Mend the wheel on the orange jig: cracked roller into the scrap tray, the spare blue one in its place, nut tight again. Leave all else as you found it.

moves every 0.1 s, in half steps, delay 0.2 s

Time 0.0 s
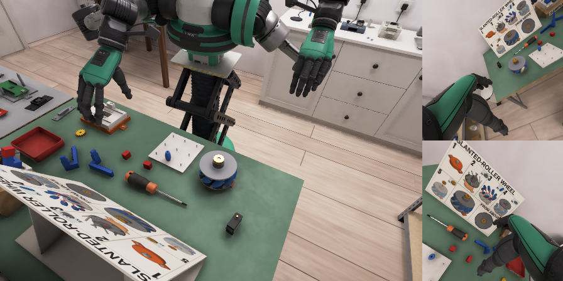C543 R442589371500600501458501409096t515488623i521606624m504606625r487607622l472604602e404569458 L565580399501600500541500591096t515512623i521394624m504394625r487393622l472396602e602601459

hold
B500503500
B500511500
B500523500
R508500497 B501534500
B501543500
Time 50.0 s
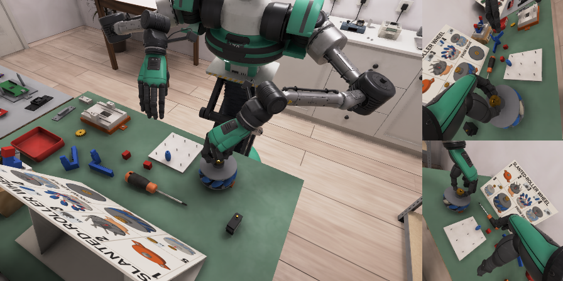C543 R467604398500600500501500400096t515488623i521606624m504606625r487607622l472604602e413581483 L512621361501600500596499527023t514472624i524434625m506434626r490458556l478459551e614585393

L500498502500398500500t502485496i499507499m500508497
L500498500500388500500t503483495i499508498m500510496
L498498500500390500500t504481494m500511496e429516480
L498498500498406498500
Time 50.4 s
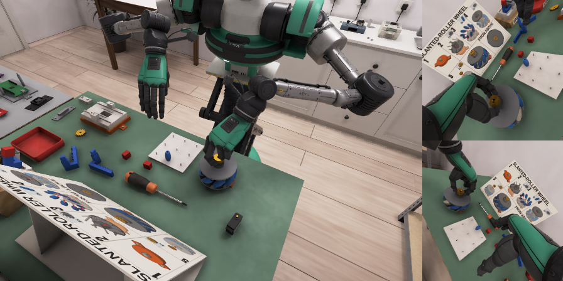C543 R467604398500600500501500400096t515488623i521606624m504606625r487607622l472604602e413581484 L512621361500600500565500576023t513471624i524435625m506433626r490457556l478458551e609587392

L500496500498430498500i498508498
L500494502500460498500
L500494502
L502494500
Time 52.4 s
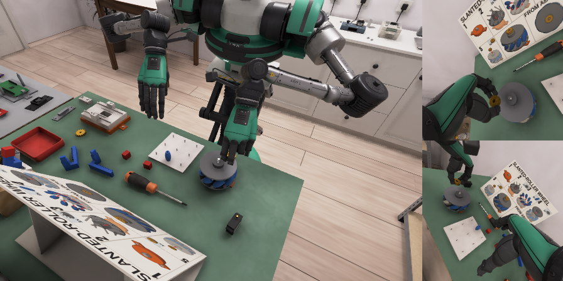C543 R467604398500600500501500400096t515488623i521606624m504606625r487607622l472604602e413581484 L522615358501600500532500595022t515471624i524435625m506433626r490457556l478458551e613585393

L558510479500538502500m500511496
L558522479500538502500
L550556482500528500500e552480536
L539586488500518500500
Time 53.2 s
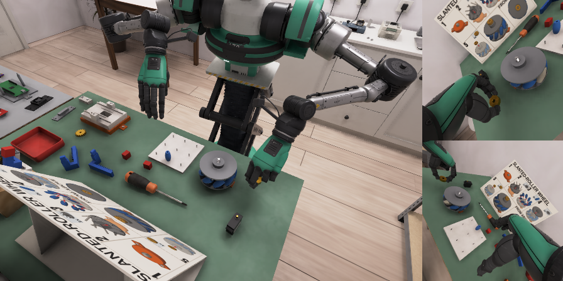C543 R467604398500600500501500400096t515488623i521606624m504606625r487607622l472604602e413581484 L540635352501600500563500577022t515471624i524434626m506433626r490457556l478458551e633581405

L500520500t500495499i500502499m500503499
Lt500501500i500499500m500499500
Lt500501500m500499500
Lt500501500i499498500m500498500
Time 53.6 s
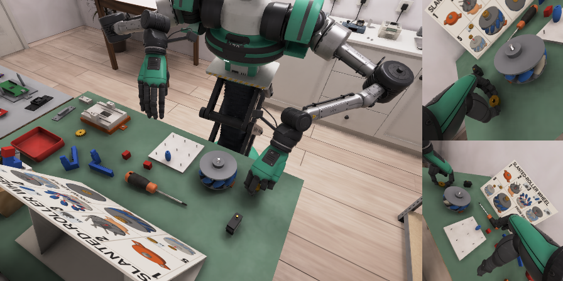C543 R467604398500600500501500400096t515488623i521606624m504606625r487607622l472604602e413581484 L540640352501600500563500577024t515472624i524434625m506433626r490457556l478458551e632583406

Lt500502500i500498500m500498500
Lt500505500i500494500m500495500r500501501l500501501
Lt500509500i500492500m500492500r500501502l500501504
Lm500494500r500502506l500501503
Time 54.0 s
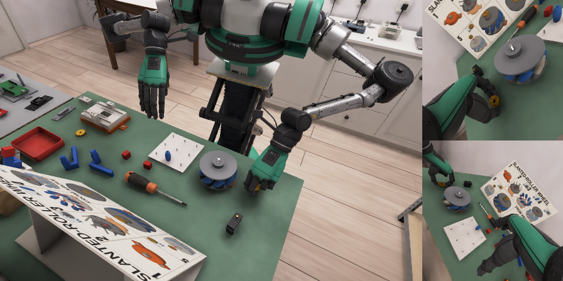C543 R467604398500600500501500400096t515488623i521606624m504606625r487607622l472604602e413581484 L540640352501600500563500577033t515477624i524429626m506428626r490458556l478459552e632583406

Lr500501504l501501505
Lm500500499r500501506l501501504
Lr500501505l501501504
Lr500501503
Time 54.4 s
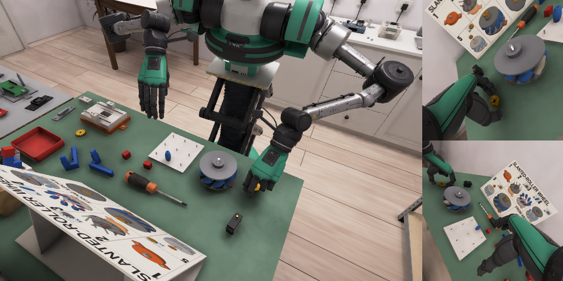C543 R467604398500600500501500400096t515488623i521606624m504606625r487607622l472604602e413581484 L540640352501600500563500577044t515483624i524424626m506424626r490459562l478460557e632583406

Lr500500502
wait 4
L500502500
hold
hold
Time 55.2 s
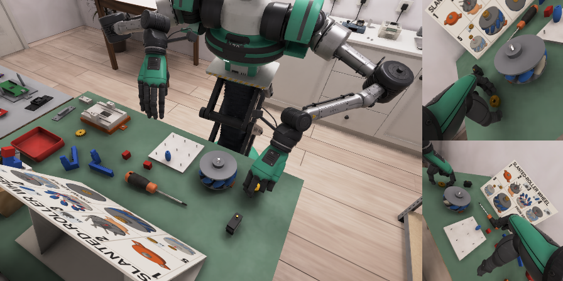C543 R467604398500600500501500400096t515488623i521606624m504606625r487607622l472604602e413581484 L540640352501600500563500577044t515483624i524424626m506424625r490460566l479461559e632583406

hold
L500472500t500501500i500498500m500498500
L500444500
L498416500i500499500
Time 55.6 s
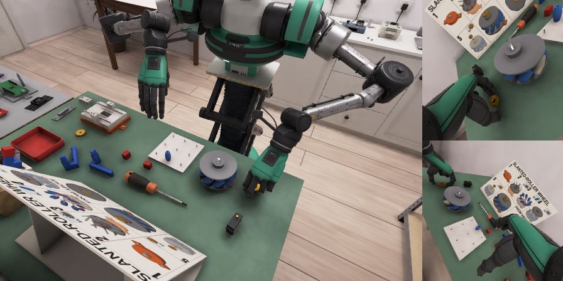C543 R467604398500600500501500400096t515488623i521606624m504606625r487607622l472604602e413581484 L540639352501600500563500577045t515483624i524423626m506424625r490460566l479461559e632582406

L490406503500502500500
L465410512500508500500
L438430521500512500500
L415460530502514500500e441516456
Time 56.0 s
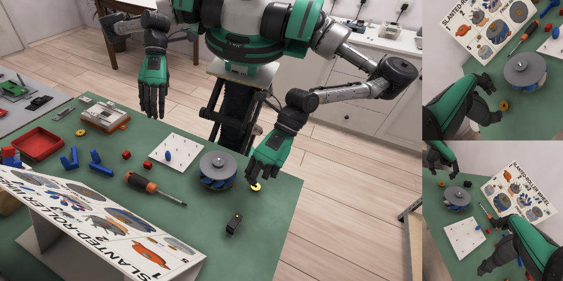C543 R467604398500600500501500400096t515488623i521606624m504606625r487607622l472604602e413581484 L537621353500600499565500576046t515484624i524422625m506422625r490460566l479461559e632579404

L405482533502516500500e426520454
L405498533500518500500e427522460
L417508529500516500500
L446524520498510500500
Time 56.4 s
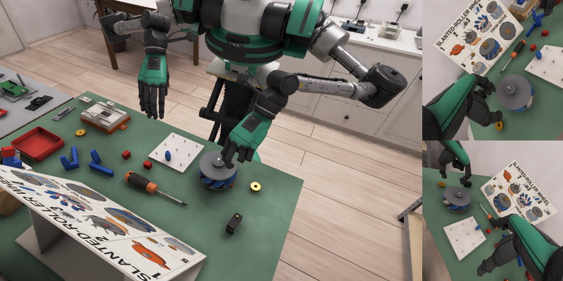C543 R467605398500600500501500400096t515488623i521606624m504606625r487607622l472604602e413581483 L519616359501600500573499568046t515484624i524422625m506422625r490460566l479461559e618583395

L477540511
L496542502
L502532500500500502500
L502518500
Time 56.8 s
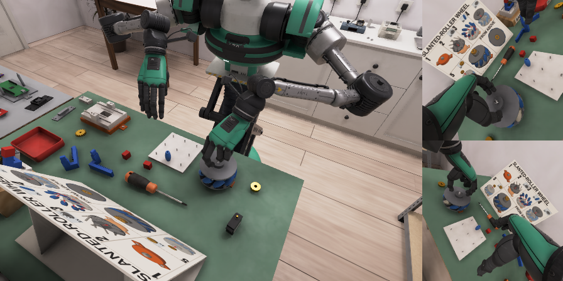C543 R467604398500600500501500400096t515488623i521606624m504606625r487607622l472604602e413581483 L512623361501600500576500565046t515484624i524422625m506422625r490460566l479461559e613587393

hold
hold
Lt500497500i500503500m500502500
Lt500495500i500505500m500505500
Lt500495500i500505500
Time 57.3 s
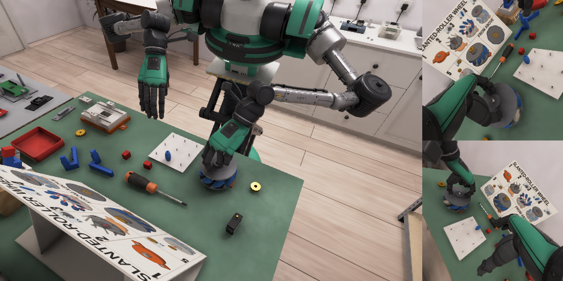C543 R467604398500600500501500400096t515488623i521606624m504606625r487607622l472604602e413581484 L512625361500600500576500565046t515484624i524422625m506422625r490460566l479461559e613588394

Lt500496500i500505500m500504500
Lt500496500i500505500m500504500
Lt500496500i500505500m500504500
Lt500496500i500505500m500504500
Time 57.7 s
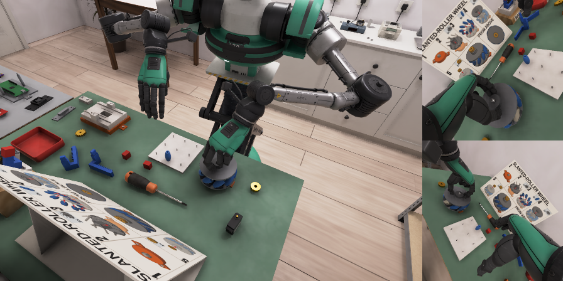C543 R467604398500600500501500400096t515488623i521606624m504606625r487607622l472604602e413581484 L512625361500600500576500565035t515478624i524429626m506428625r490460566l479461559e613588394

Lt500496500i500501500m500505500
Lt500496499i500503499m500501499
Lt501488497i499506498m500504498r500500498l500500498
Lt502483495i499509497m500507497r500500497l501500497
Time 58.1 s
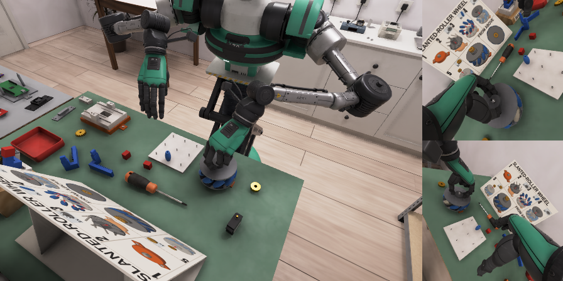C543 R467604398500600500501500400096t515488623i521606624m504606625r487607622l472604602e413581484 L512625361500600500576500565029t515475625i524432626m506431625r490460566l479461559e613588394

Li499509498r500500497
Lt501483496i499510498m499509498r500500497l501499497
Lr500500497
Lt501483495r500500497l500500498
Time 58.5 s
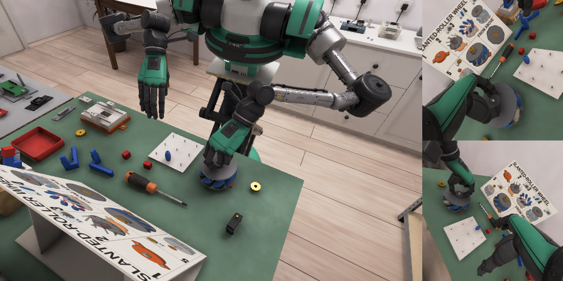C543 R467604398500600500501500400096t515488623i521606624m504606625r487607622l472604602e413581484 L512625361500600500576500565027t515474624i524433625m506431625r490460562l479460555e613588394

Lt502482495m500509497r500499497l500500498
Ll500499498
Li498510497r500499497l500499498
Lt502481494l500499498
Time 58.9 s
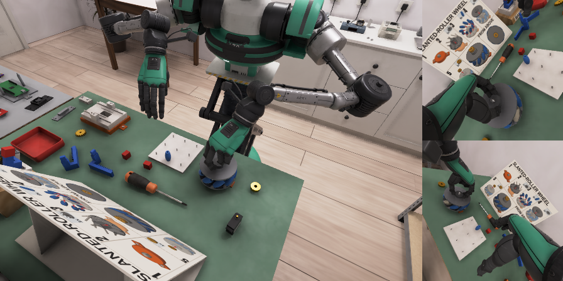C543 R467604398500600500501500400096t515488623i521606624m504606625r487607622l472604602e413581484 L512625361500600500576500565026t515474624i524433626m506431625r490459559l479460553e613588394

hold
Ri499500500m500493500r500499500 Lr500499499l500499499
Ri497500500m500467494r500480501l501492504
Ri495500500m501445473r501448487l503463506
Rm502451457r502439457l507439486 Lr499499499
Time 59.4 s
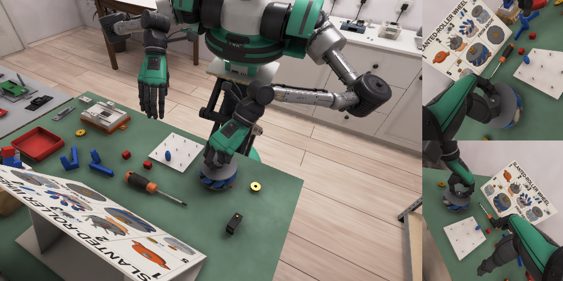C543 R467604398500600500501500400096t515488623i520606624m504601625r487605622l472604602e413581484 L512625361500600500576500565026t515473624i524433625m506431625r490458556l478458551e613588394

Ri497500500m502475462r502461448l506449460
Rm501493480r502488463l504476457
Rm500498493r501499489l500497473
Rm500499495r500500498
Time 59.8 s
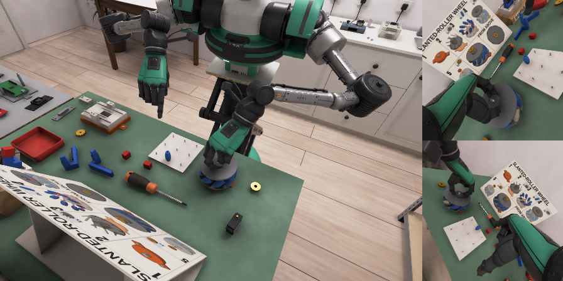C543 R467604398500600500501500400071t515488623i515605624m506544581r490540575l479539578e413581484 L512625361500600500576500565026t515473624i524433625m506431625r489457556l478458551e613588394

R502500500498500498500t500502501i500493502m500500496r500500497l500501496 L500496500
R515504492493496495500t500508501i500488501 L500480500
R530510483489490491500t500512501i500485501 L500460500
R545518475483486488500t500513501i500489500 L500446500
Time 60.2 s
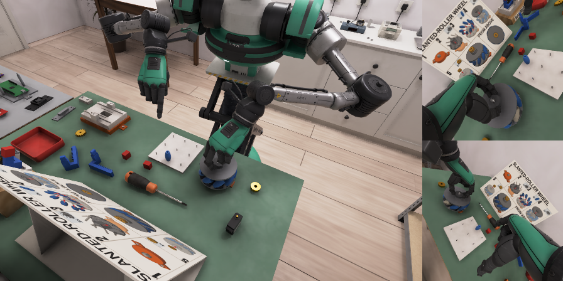C543 R468605397501600498501498400065t515490624i515597626m506544574r490540567l478539560e413581484 L512624361500600500576500565026t515473624i524433625m506431625r489457556l478458551e613587394

R555522468478484486500i500489500 L506444499
R560524465476482485500i500488500 L529446493
R562522465474482483500t500503498i500489500 L560452483
R562524465474482483500t500508499i500488500e514534496 L588468476
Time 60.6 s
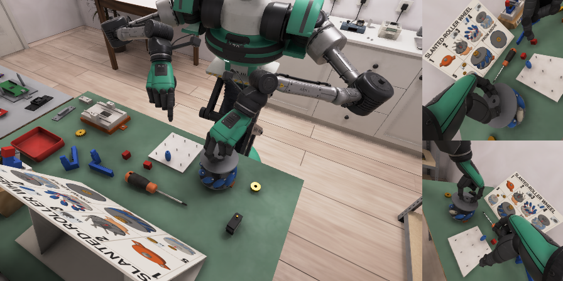C543 R478608392510599488510487401045t515504625i515583626m506544574r490540566l479539560e415587482 L513614361500600500576500565026t515474624i524433625m506431625r489457556l478458551e614584393

R562524465474482483500t500511500i500495500 L604482472
R562524463474482483500t500512500i500494500 L609490470
R560528463476482483500t500511500 L607492470
R558538465478484484500t500510500 L590494476
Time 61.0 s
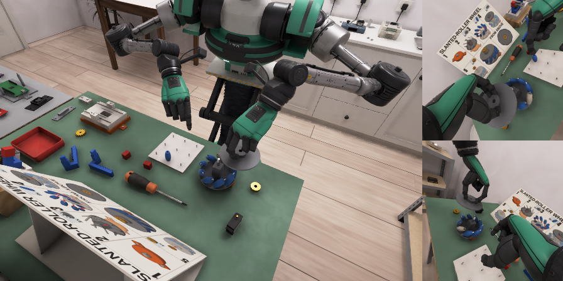C543 R491613384524593473520468407030t515513624i515572626m506543574r490540566l479539560e419595481 L531608356500600499576500565026t515473624i524433625m506431625r489457556l478458551e630577401

R553550470480486486500t500504499i500492498r500500499l500500499 L566494482
R540554479487492491500t501520495i503477493m500500498r500500498l500500498 L537496490
R523548489t500502500i500501500m500500501r500501500l500499500
R510530497t501511498i501495499m500500499r500500499l501500499
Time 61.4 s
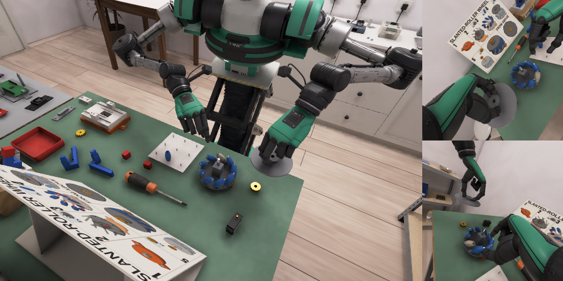C543 R504622376537585463526453416009t516527623i516559623m506543574r490540565l478540559e425604478 L548607352500600500576500565026t515473624i524433625m506431625r489457556l478458551e639571410

Rt499493502i498513503m500500501r500500501l501500501
hold
Rl500500501
Lt501482495m500510496
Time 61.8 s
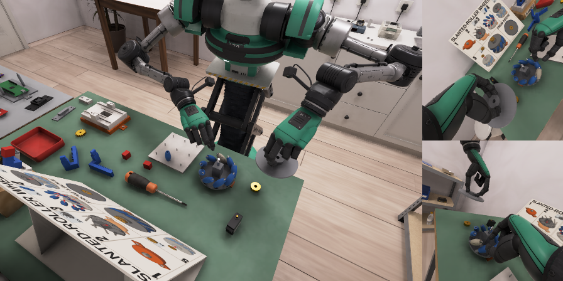C543 R505626376537585463526452416008t516530623i516563624m506543574r490540566l479539559e426606479 L548607352500600500576500565026t515473624i524433625m506431625r489457556l478458551e639571410

hold
hold
hold
R510512499500498500500
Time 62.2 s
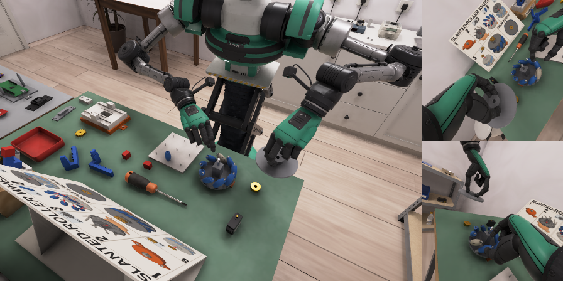C543 R505626376537585463526452416015t515526624i515568625m506543574r490540566l479539560e426606479 L548607352500600500576500565026t515474624i524433625m506432625r489457556l478458551e639571410

R522524496
R526528495
R524524495
R522522496498500500500
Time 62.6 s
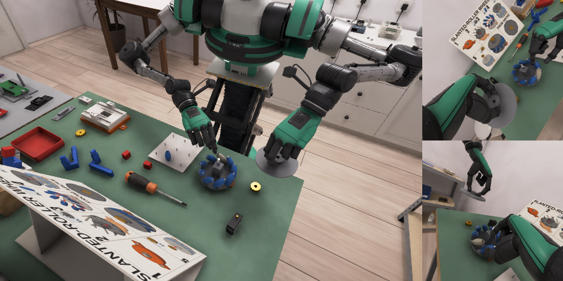C543 R508629375538585463527452416015t515525624i515568625m506543574r490540566l479539560e429608477 L548607352500600500576500565026t515474624i524434625m506432625r489457556l478458551e639571410

R521520494
R514514496
hold
hold
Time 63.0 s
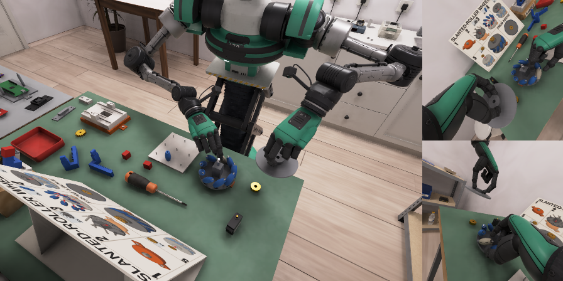C543 R512634374538585463527451417015t515525624i515568625m506543574r490540566l479539560e432612476 L548607352500600500576500565026t515474624i524434625m506432625r489457556l478458551e639571410

Rt500503500i500498500
Rt500505500i500496500
Rt500505500i500496500
Rt500504500i500495500
Rt500503500i500495500
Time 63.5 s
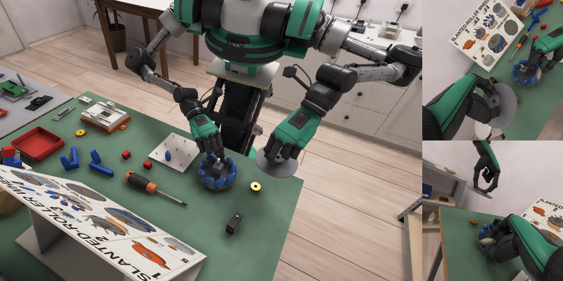C543 R512634374538585462527451417009t515530624i515565625m506543574r490540566l479539560e432612476 L548607352500600500576500565026t515474624i524434625m506432625r489457556l478458551e639571410

Rt500503500i500495500
Rt501500500i500499500
Rt501505498i501495498m500500499r500500499l500500499
Rt501510497i502490497m500500497r500500497l500500497
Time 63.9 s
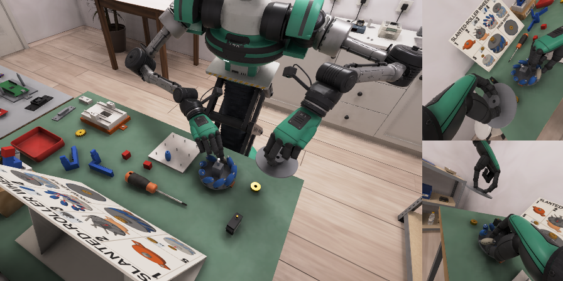C543 R512634374538585462527451417006t515531625i515562626m506543574r490540566l479539560e432612476 L548607352500600500576500565026t515474624i524434625m506432625r489457556l478458551e639571410

Rt501513496i502488496
Rm500500497r500500497l501500497
Rm500500497r500500497
Rm500500497r500500497l501501498
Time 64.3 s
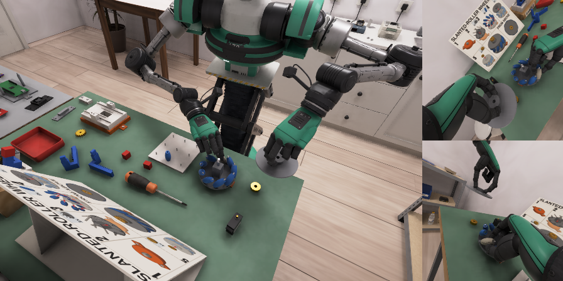C543 R512634374537585462527451417004t515533624i516560625m506544571r490540562l479539556e432612476 L548607352500600500576500565026t515474624i524434625m506432625r489457556l478458551e639571410

Rm500500497r500500497l500500498
hold
R498496502m500500497r500501497l500500498
R485484506
R471468509i502488496m500500497l500501498
R463458512m500500497r499501499
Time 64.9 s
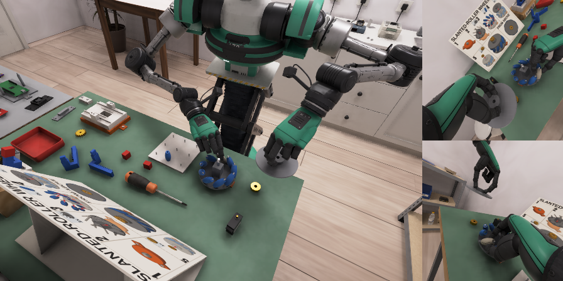C543 R511633374538585462527451417004t515533624i516560625m506544566r491541558l479540553e431611477 L548607352500600500576500565026t515474624i524434625m506432625r489457556l478458551e639571410

R461454512
R465438510e462452504
R467424508502498502500m500501499r500501499l500501499e464444498
R447434508503500508500e461440508
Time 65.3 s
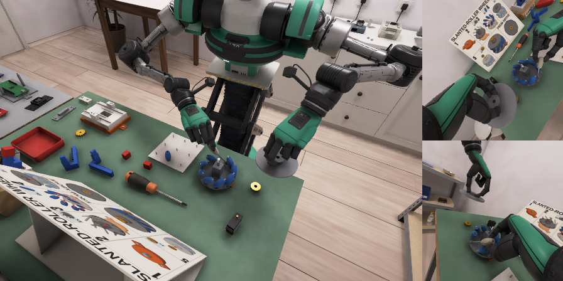C543 R504623377538585462526451417004t515533624i516560625m506544563r490541557l478541552e424604479 L548607352500600500576500565026t515474624i524434625m506432625r489457556l478458551e639571410

R419458509504500514500
R398484509506500515500
R392496510506500515500
R390502510506502517500
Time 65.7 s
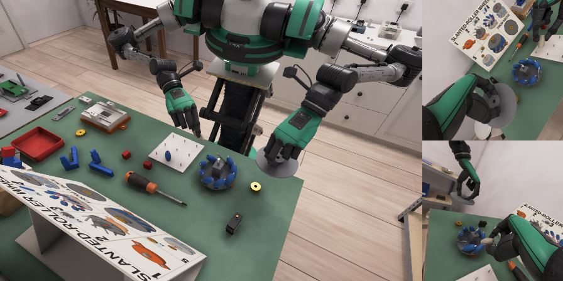C543 R489614378531588464530455416004t515533624i516560625m506545562r490542556l478542551e416591484 L548607352500600500576500565026t515474624i524434625m506432625r489457556l478458551e639571410

R392502510506502519500
R392502510506500519500
R392504510506500517500
R390504510506502517500
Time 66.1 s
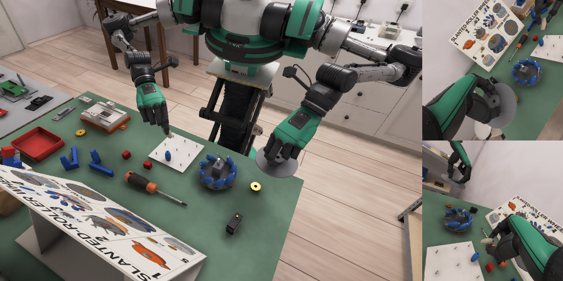C543 R466614380519593468535463414004t515533624i516560625m506545562r490542556l478542551e411583492 L548607352500600500576500565026t515474624i524434625m506432625r489457556l478458551e639571410

R390502510506502517500
R392502510506500517500
R392504510506500517500
R390504510506502519500e496480517
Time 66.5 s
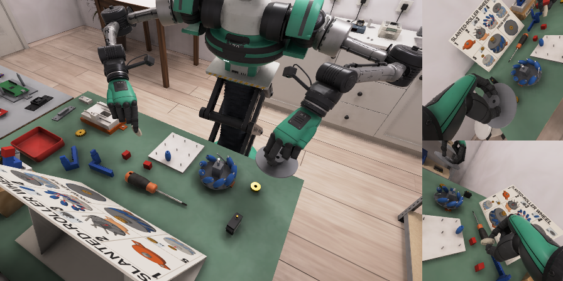C543 R443615382507596471538471412004t515533624i516560625m506545562r490542556l478542551e410579498 L548607352500600500576500565026t515474624i524434625m506432625r489457556l478458551e639571410

R392502510506502519500
R392502510506502519500
R392504510506500517500
R390504510506502517500
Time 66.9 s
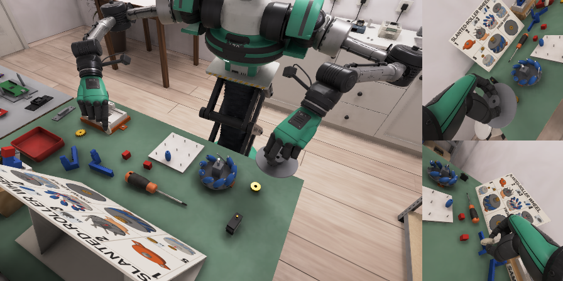C543 R420616385495597475541480411004t515533624i516560625m506545562r490542556l478542551e409576501 L548607352500600500576500565026t515474624i524434625m506432625r489457556l478458551e639571410

R392504510504502518500t503512497r500501500
R392504510504502520500
R392504510506500519500
R392502510506502519500
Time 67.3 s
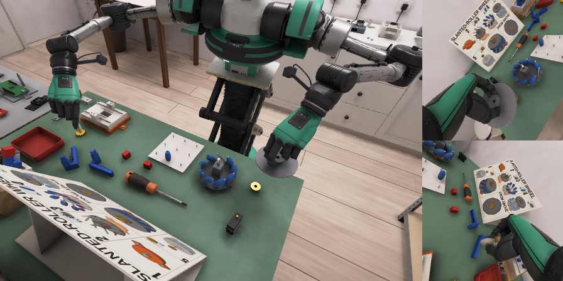C543 R397617387483596479542488410004t516533624i516560625m506545562r490543556l478542551e409576499 L548607352500600500576500565026t515474624i524434625m506432625r489457556l478458551e639571410

R394506508506502517500
R396520510506502517500e503498470
R408532508504500516500
R442544506501502512500
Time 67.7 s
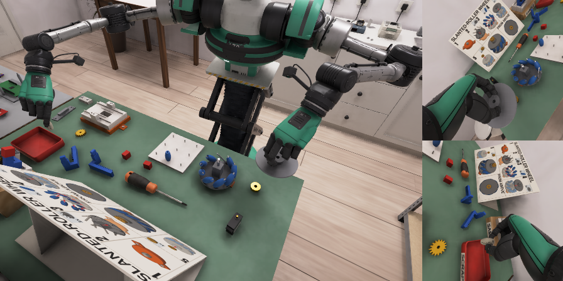C543 R375619389471594483542497410004t516533624i516560625m506545562r490543556l478542551e410576493 L548607352500600500576500565026t515474624i524434625m506432625r489457556l478458551e639571410

R478550502
R498536500
hold
hold
